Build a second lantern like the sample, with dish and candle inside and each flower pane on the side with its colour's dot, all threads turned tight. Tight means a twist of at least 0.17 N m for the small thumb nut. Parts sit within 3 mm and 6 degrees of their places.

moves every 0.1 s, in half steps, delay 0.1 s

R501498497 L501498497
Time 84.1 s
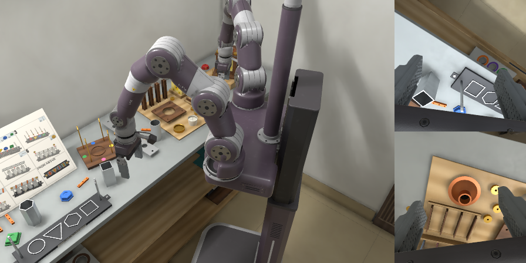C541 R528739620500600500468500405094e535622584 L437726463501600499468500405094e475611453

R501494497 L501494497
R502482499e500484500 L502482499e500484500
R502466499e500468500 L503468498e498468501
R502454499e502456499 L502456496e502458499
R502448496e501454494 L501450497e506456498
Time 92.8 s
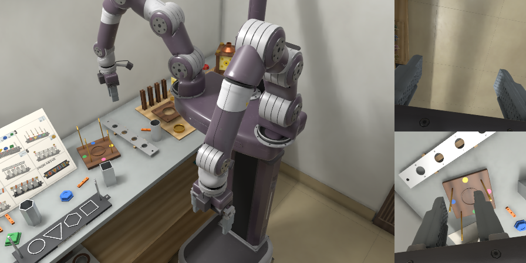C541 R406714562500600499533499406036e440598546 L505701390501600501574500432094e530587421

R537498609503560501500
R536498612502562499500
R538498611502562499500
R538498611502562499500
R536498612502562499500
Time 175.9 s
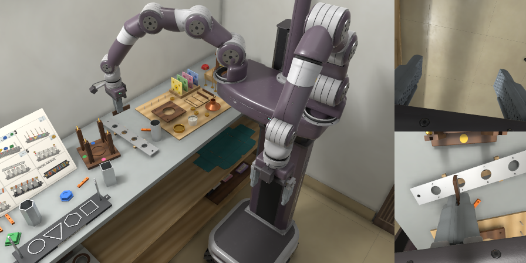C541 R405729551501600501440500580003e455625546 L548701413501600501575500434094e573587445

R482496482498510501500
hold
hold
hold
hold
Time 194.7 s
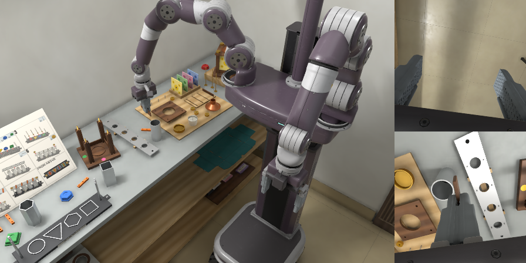C541 R434730549501600501418501443003e471614542 L555701407501600500575500434094e580587438

R445496418496504502500
R456498432
R468498451499502503500
R481498469
hold
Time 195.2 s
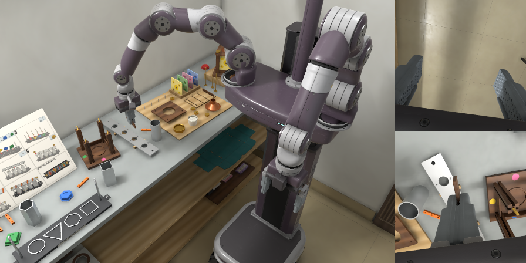C541 R423730532500600501417500445003e467618533 L555701407501600501575500434094e580587438

R501498497
hold
hold
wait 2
R505496502
hold
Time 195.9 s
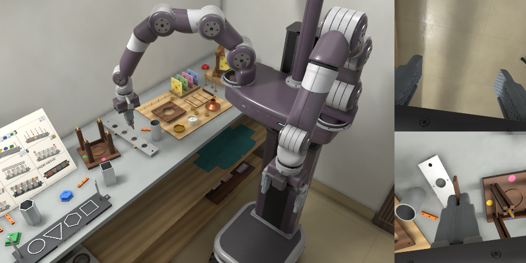C541 R423730532500600500417500445003e467618532 L555701407501600501575500434094e580587438

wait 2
R503498501
hold
B506495500
B517485500
B529476500
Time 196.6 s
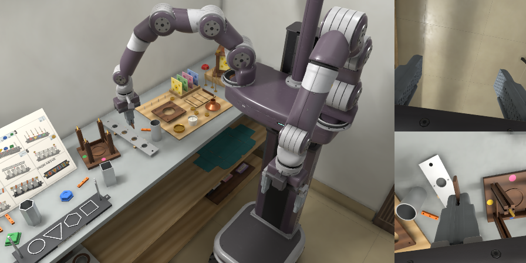C541 R422729532499600500417499445003e463618532 L554701407500600501575500434094e575587438

B537469500
B540465499
B542464499
B539468500
B531474500
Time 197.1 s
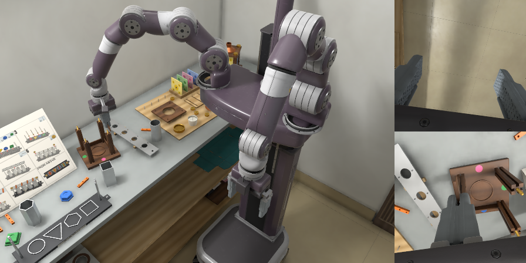C541 R393730528500600500417500445003e435618528 L524701403501600501575499434094e548587434

B521482500
B509492500
hold
hold
hold
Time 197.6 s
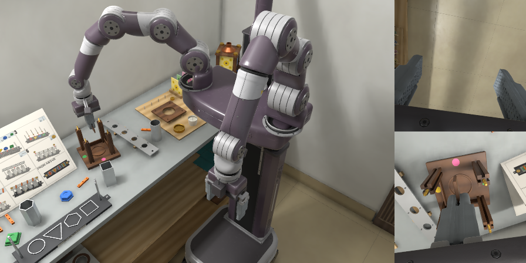C541 R384729527500600500417500445003e428617527 L516701402501600501575500434094e541586433

hold
hold
hold
hold
hold
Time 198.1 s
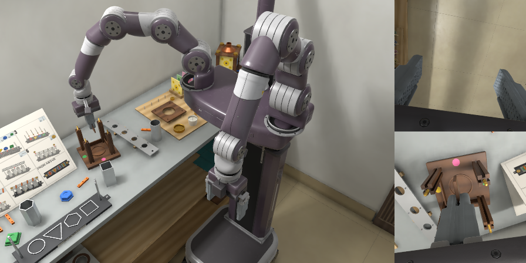C541 R383730527500600500417500445003e428618527 L515701401501600501575500433094e540587433

hold
R483508502
R461522506
R444530509498500501500
R440534509
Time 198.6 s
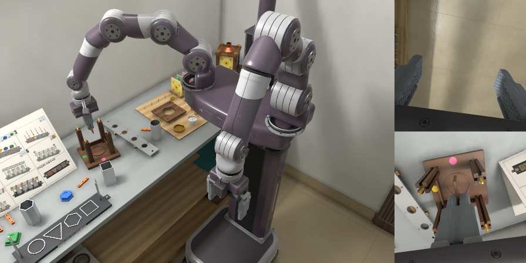C541 R378733528501600500417501445003e424626528 L516701401501600501575500434094e540587433

R457532508
R476530505
R492522502
R500516500
hold
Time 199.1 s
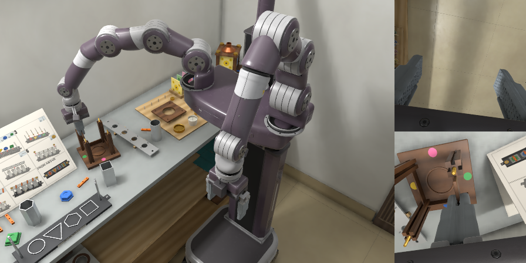C541 R369741529500600499417500445003e420637529 L516701401501600501575500434094e540587433

hold
hold
R504500500
hold
R504502500
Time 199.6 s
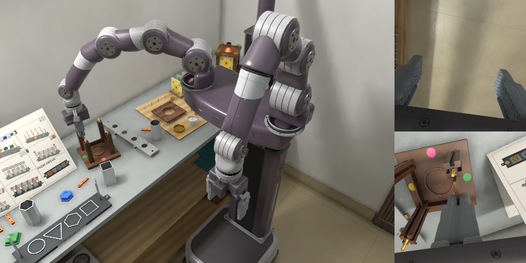C541 R369743529500600499417499445003e420637529 L516701401501600501575500434094e540587433

R503506501498500501500
R503506501
R503504501
hold
hold
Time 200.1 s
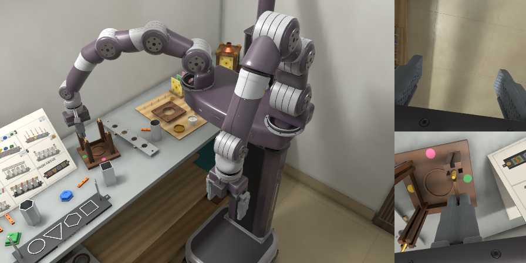C541 R370744529499600499417499445003e420638529 L516701401501600501575500434094e540587433

hold
hold
R502514499
R502530499
R502538499
R503540501
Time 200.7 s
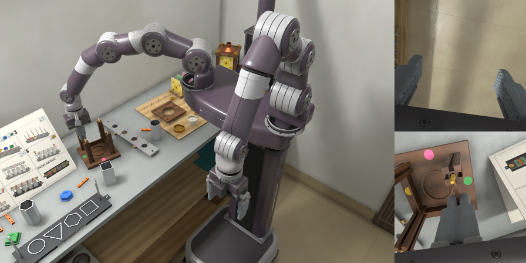C541 R369750529500600499417499445003e419644529 L516701401501600501575500434094e540587433

R503538501
R503538501
R502540499
R502538499
R502538499
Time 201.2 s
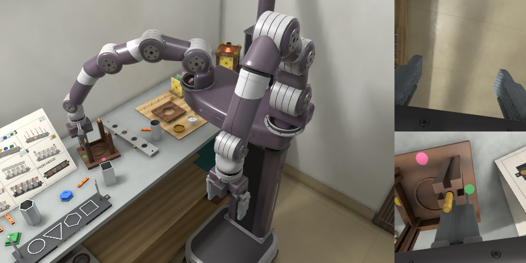C541 R369762529500600499417499445003e418655529 L516701401501600501575500434094e540587433

R503540501
R503538501
R503534501
R503524501
R503516501
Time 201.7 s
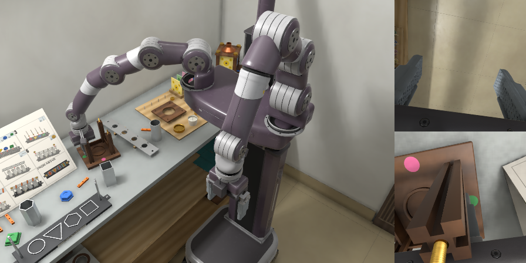C541 R369772529500600499417499445003e419665529 L516701401501600501575500434094e540587433

R504506498
R504500498
hold
hold
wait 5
R504498500500500500513
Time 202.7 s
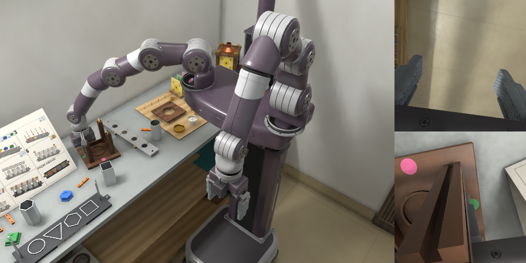C541 R369773529499600499417499445003e419666529 L516701401501600501575500434094e540587433

hold
R503498501
hold
R503488501
R503472501
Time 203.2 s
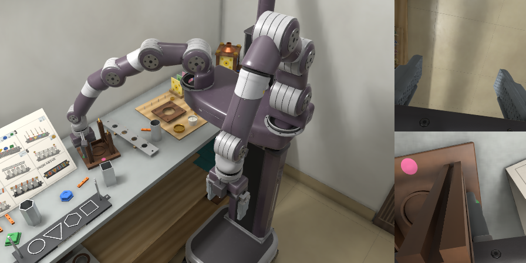C541 R370773529499600499417499445016e419666529 L516701401501600501575500434094e540587433

R502448499
R502424499
R503406501
R504396500
R506394504
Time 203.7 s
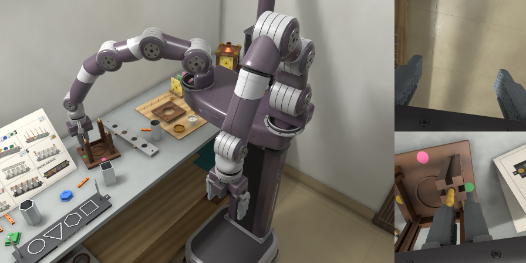C541 R370752529498600499417498445016e419644529 L516701401501600501575500434094e540587433

R511394508
R529414528499498498500
R556452560499496498500
R572480580502496499500
R580492588502496499500
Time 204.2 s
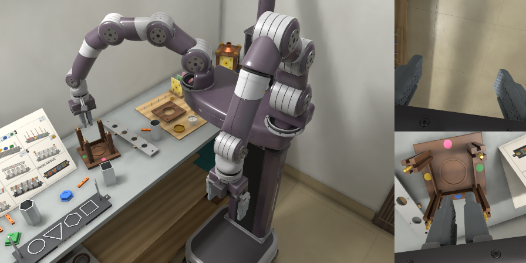C541 R380734541498600499418498443016e426624536 L516701401501600501575500434094e540587433

R580496588501496497500
R580498586501496497500
R581498585
R582498587502496499500
R580498588502496499500
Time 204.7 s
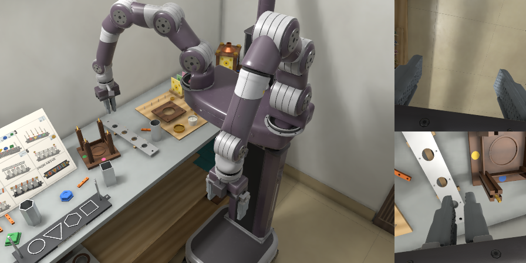C541 R401734565498600499420498440016e435617552 L516701401501600501575500433094e540587433

R580498588501496497500
R580498588501496497500
R580498586502496499500
R580498586502496499500
R582498587502496499500
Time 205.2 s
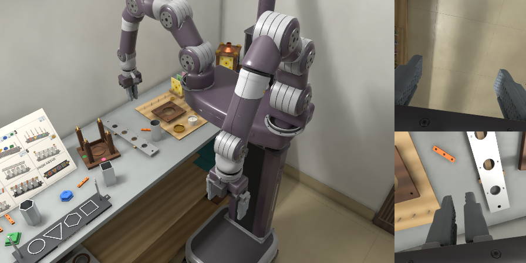C541 R423734589499600499423498437016e448615568 L516701402501600501575500433094e540587433

R581500585502496499500
R580500586503496496500
R579498589503496496500
R579498589502496499500
R580500586502496499500
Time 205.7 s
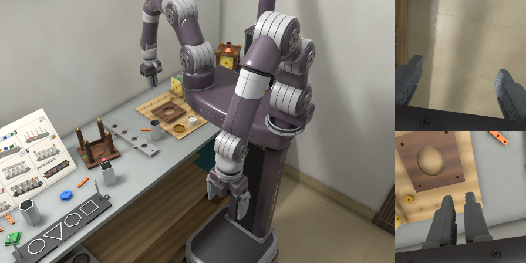C541 R444734612499600499425498433016e462616583 L516701402501600501575500434094e540587433

R580498588502496499500
R575498581502496499500
R566500572504496498500
R555498558
R542498544502498499500
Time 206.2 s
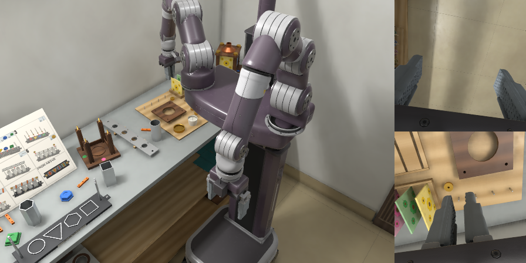C541 R463734633499600500428499431016e475621593 L516701402501600501575500434094e540587433

R527498527
R512498510
hold
hold
hold
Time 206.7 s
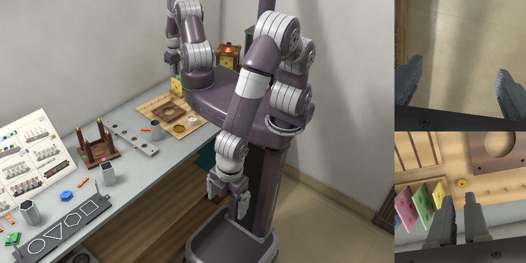C541 R466734637499600500428499430016e477623595 L516701402501600500575500434094e540587433

R502498499
hold
R499498498
hold
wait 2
B497502500
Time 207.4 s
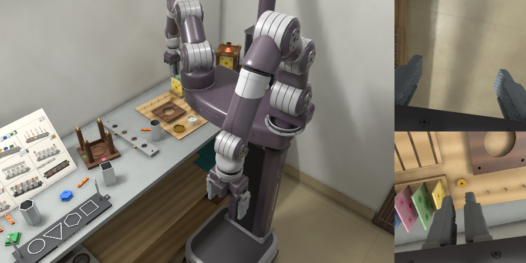C541 R466734637499600500428500430016e477623595 L516701402501600500575500434094e540587433

B488507500
R505498497500500500500 B476515500
B466522500
B457527499
B452530499
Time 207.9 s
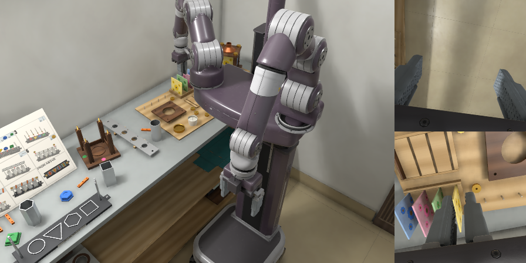C541 R482734641500600500428500430016e494622600 L532701406501600501575500433094e557587438

B451531499
B453530500
B460525500
R494498496 B468520499
B479513499
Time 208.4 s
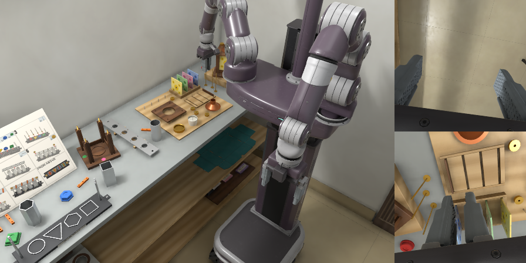C541 R510734650499600500428499431016e521622607 L560701415501600500574500433094e583587445

B491505500
hold
hold
hold
hold
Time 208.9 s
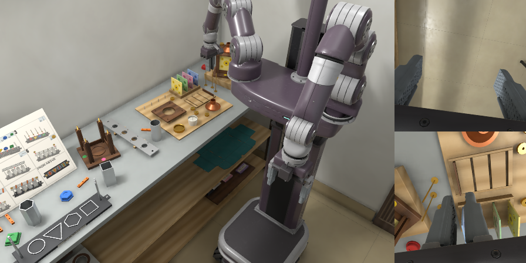C541 R511734650500600500428500430016e523622608 L560701415501600501574499433094e586587446

hold
hold
hold
hold
hold
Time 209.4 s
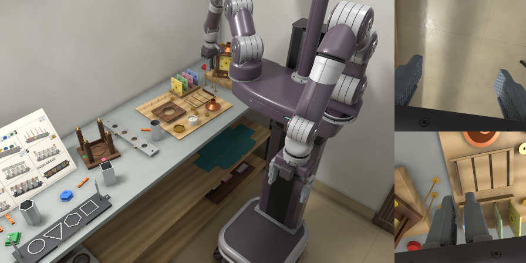C541 R512734650500600500428500431016e523623608 L561701415501600500574500433094e586587446

R501520497500500500503
R501544497
R501570497
R501590497
R499590498
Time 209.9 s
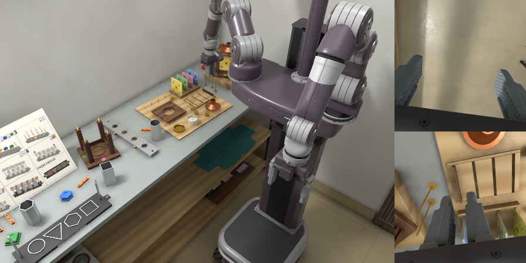C541 R512749650500600499428499431019e522635612 L561701415501600501574500433094e586587446

R499580498
R501558497
R501536497
R501516497
hold
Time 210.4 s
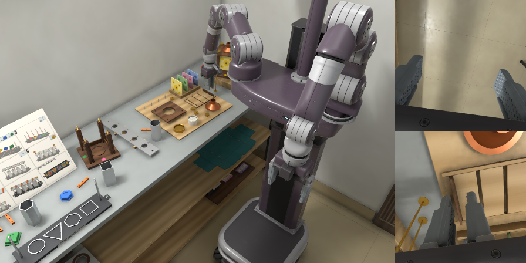C541 R512764650500600500428500431019e521648614 L561701415501600501574500433094e586587446

hold
hold
R500512509
R499528521
R499536521
R499538512
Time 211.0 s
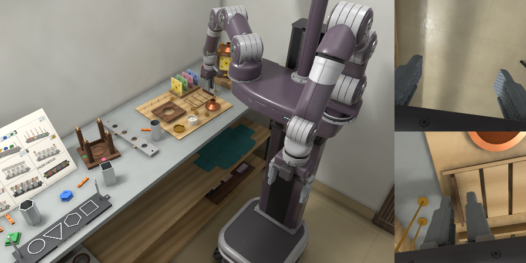C541 R511768653500600500428500431019e521655615 L561701415501600501574500433094e586587446

R502534504
R502524499
R501512497
hold
hold
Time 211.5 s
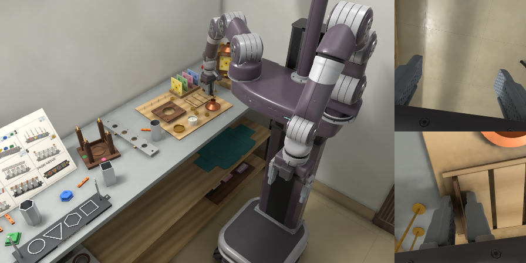C541 R511775654500600500428500431019e522662614 L561701415501600501574500433094e586587446

hold
R500498500500500500481
hold
hold
hold
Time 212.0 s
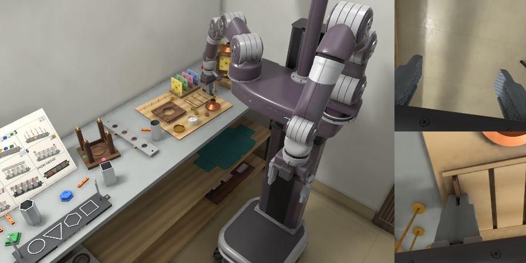C541 R511775654500600500428500431003e522662615 L561701415501600500574500433094e586587446

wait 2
R501488497
R501470497
R502446499
R501420497
R501400497
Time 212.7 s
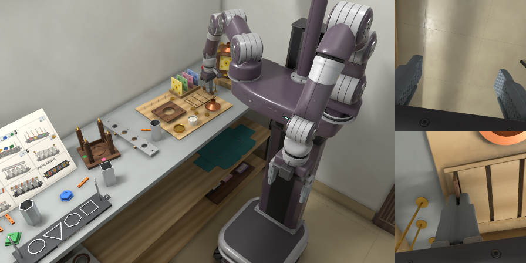C541 R511767654500600500428500431003e522650615 L561701415501600500574500433094e586587446

R501390497
R501386497
R499384494
R482406473497492499500
R454438442500478500500
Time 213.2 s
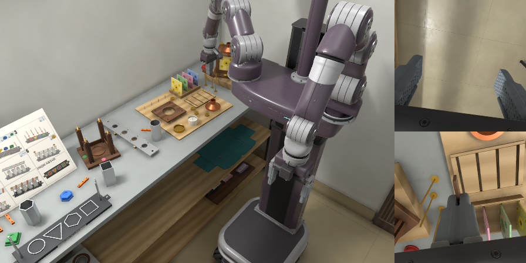C541 R511737653499600501429500430003e522624609 L561701415501600500574500433094e586587446

R434470416500470500500
R427486406497466499500
R426494403497464499500
R425496401498464501500
R423496402498464501500
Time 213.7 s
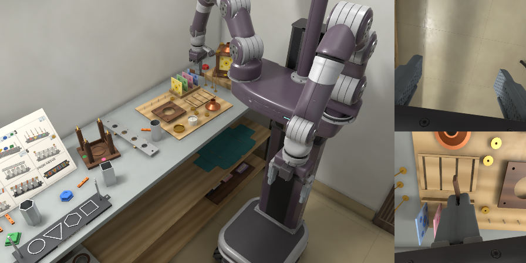C541 R492731630500600501453501412003e508614595 L561701415501600500574499433094e586587446

R426496403498464501500
R425498401498464501500
R424496404498464501500
R424496404496464502500
R423496402496464502500
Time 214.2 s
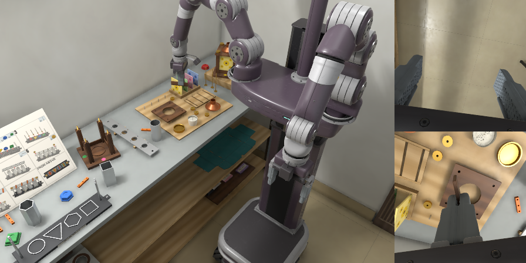C541 R471730604501600501485501401003e494612580 L561701415501600500574500433094e586587446

R426496403498464501500
R426496403499464503500
R424498404499464503500
R424498404498464501500
R424496404498464501500
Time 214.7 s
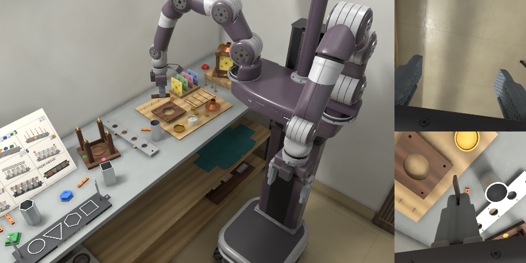C541 R449730578500600501518501402003e482613562 L561701415501600500574500433094e586587446

R423496402496464502500
R427496406496466502500
R436496415498468501500
R448496430499474503500
R462496450499482503500
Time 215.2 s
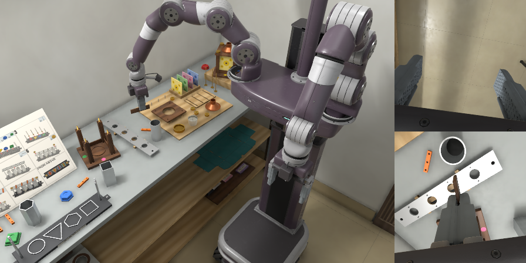C541 R430729554501600501548500412003e474619547 L561701415501600501574500433094e586587446

R479498470498488501500
R491498487
hold
hold
hold
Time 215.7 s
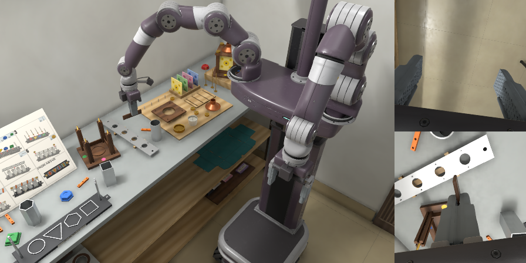C541 R425729548500600500554500416003e472621545 L561701415501600501574500433094e586587446

hold
hold
R505498502
hold
hold
hold
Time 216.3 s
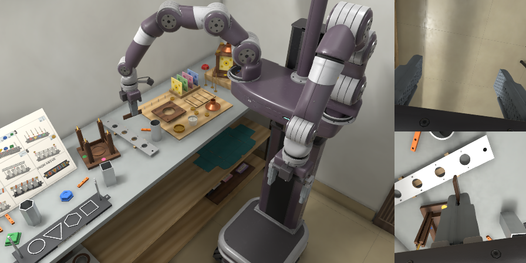C541 R425729548500600500554500416003e472620545 L561701415501600501574500433094e586587446

B503497500
B511489501
B522479501
B532470502
B537465502
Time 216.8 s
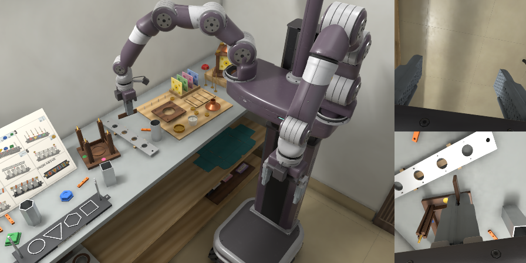C541 R415728547499600500554500416003e460621544 L551701414500600501575500434094e574587445

B539463502
B535467502
R507494501 B528474502
B518483501
hold
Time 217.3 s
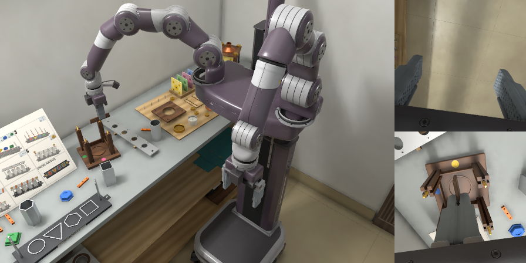C541 R389730543500600500555500416003e437620541 L526701411501600501575499434094e552586443

hold
hold
hold
hold
hold
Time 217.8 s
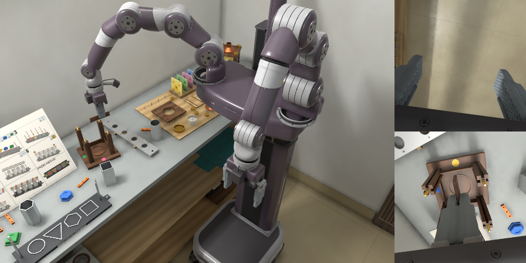C541 R390729543500600500555500416003e437621541 L527701412501600501575500434094e551587443

hold
hold
R505496497 L507498501
R502508481
R497520461
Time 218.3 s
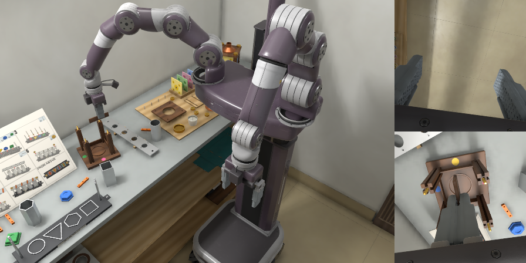C541 R390730542500600500555500416003e436621540 L527701412501600501575500434094e551587443

R492530446
R492534442
R497532457498502501500
R501526475
R502522490498500501500
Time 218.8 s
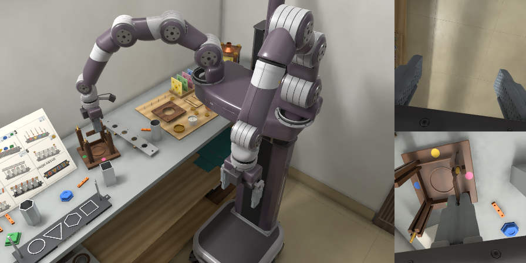C541 R388739529500600500554500416003e433629533 L527701411501600501575500434094e551587443

R502516499
R503508501
hold
hold
hold
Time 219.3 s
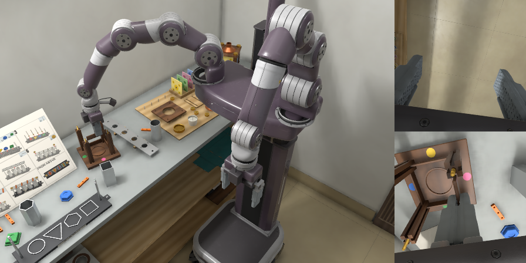C541 R388742529500600500554499416003e433632533 L527701412501600501575500434094e551587443

R503498501
R503500501
R502504499
R502506499
R503506501
R503502501
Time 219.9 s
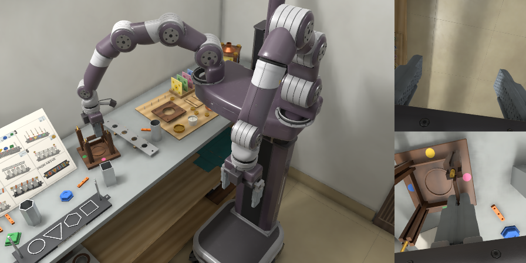C541 R388744529500600500554499416003e432633533 L527701412501600501575500434094e551587443

R503500501
hold
hold
hold
R502514499
R502530499
